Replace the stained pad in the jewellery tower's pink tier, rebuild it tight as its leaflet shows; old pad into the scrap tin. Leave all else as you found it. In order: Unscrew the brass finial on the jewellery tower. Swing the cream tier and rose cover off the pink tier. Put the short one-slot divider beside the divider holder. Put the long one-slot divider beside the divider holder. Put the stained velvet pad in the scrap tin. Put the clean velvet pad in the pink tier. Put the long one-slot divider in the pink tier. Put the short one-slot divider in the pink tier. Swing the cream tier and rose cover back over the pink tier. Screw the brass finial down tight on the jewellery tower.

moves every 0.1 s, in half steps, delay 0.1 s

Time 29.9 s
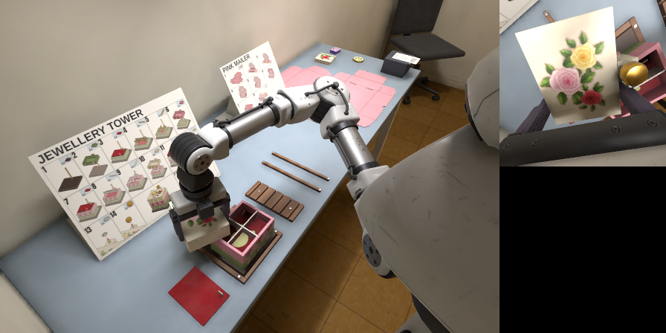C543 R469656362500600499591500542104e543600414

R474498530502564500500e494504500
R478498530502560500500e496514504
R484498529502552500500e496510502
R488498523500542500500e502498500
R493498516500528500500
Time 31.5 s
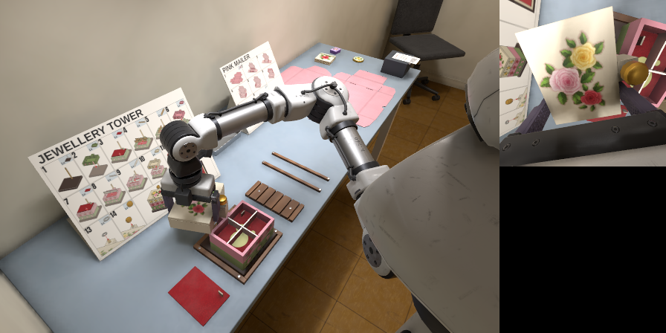C543 R462656371499600500598501479104e543600414

hold
hold
hold
R500480500
R500458500
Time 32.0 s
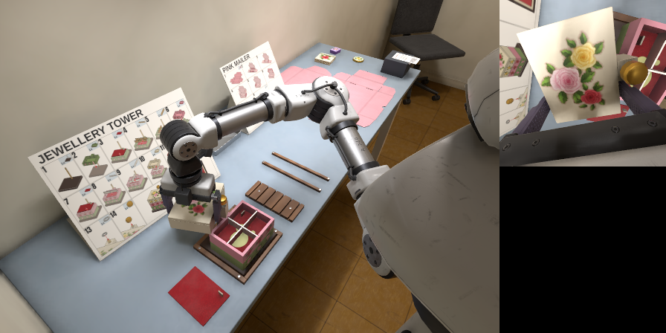C543 R462655371499600499598500479110e543600414

R500432500
R504420500500494500500
R524426498500470500500e519474493
R548444496500440500460e534492505
R567470495500418500460e543516517
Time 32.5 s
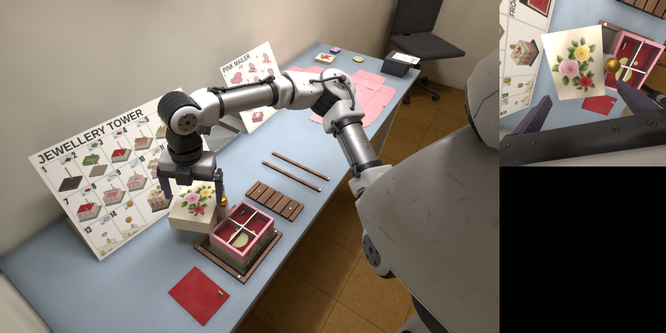C543 R465638371499600500600501493110e545594412

R575496496500408500460
R577534494500406500500
R575562494500408500460e558546522
R563580493500424498460e555536516
R546584495500444498460e539540513
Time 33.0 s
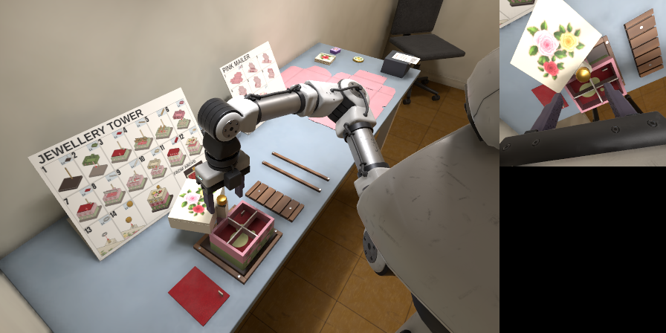C543 R484644370499600500575501567070e557604418

R524570496500470498460
R510548499500488500467
R502522498
hold
hold
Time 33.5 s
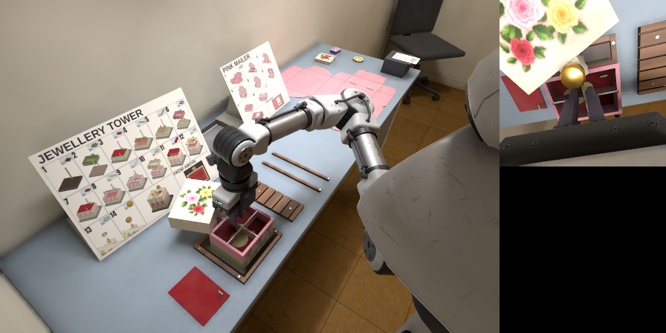C543 R489657369500600500560500580016e563611420

R500516500
R500530500500502500500
R500536500
R500530500
R500518500
hold
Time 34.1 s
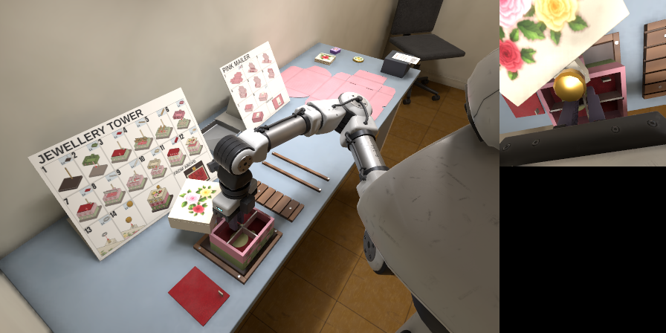C543 R489663369500600500561500579016e563614421

hold
R500500498500500500484
hold
R500500500
hold
hold
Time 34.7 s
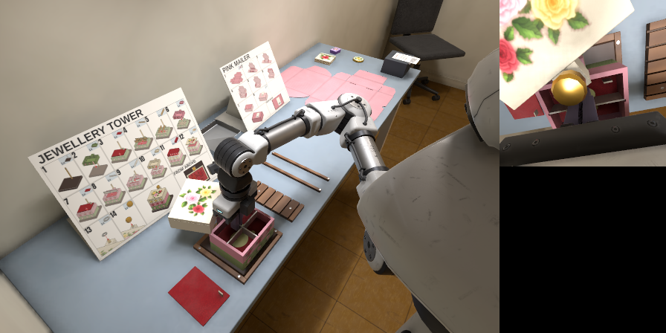C543 R489664369500600500561500579003e563615421

hold
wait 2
R500484500
R500468500
R500454500
R500452500
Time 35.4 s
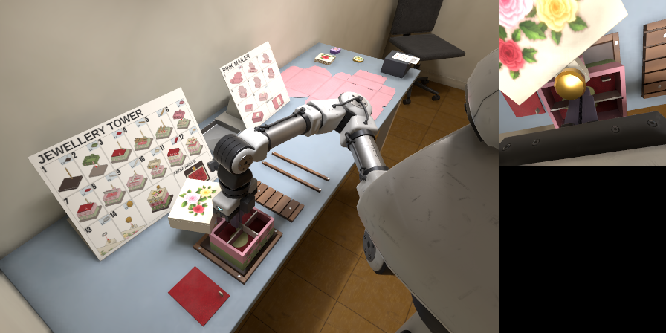C543 R489661369500600500561500579002e563614420

R500454500
R506460504500506500500e508474495
R528476524500534500500e546476495
R555490546500564500500e585482492
R570498555500580500500e611490490
